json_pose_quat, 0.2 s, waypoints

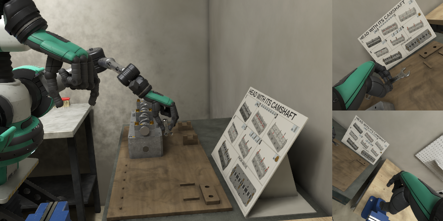R 348 -347 1215, 0 0 -100, 100 1 0, 30, tips 15 16 125, 15 78 126, 6 44 74, -10 40 66, -22 39 59. L 541 92 1006, 7 -4 -100, -100 0 -7, 8, tips 14 -36 124, 23 -59 125, 6 -59 125, -10 -43 56, -22 -42 51. Base. Camera 492 -945 1341, 5 97 -26, 100 -6 -5
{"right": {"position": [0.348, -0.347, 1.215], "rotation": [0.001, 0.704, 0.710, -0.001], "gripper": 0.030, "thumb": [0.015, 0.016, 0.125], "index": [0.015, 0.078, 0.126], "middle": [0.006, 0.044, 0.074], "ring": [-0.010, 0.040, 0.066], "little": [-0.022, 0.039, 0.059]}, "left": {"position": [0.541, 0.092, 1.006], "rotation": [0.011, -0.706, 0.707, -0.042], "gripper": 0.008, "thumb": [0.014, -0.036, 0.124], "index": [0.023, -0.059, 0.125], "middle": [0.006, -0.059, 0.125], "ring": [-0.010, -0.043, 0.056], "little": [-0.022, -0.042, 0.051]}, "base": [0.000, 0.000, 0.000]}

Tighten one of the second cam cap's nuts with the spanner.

{"right": {"little": [-0.021, 0.039, 0.060]}, "left": {"position": [0.530, 0.140, 1.023], "rotation": [0.011, -0.706, 0.707, -0.038], "gripper": 0.000, "thumb": [0.016, -0.057, 0.116], "index": [0.022, -0.049, 0.121], "middle": [0.006, -0.048, 0.119]}}
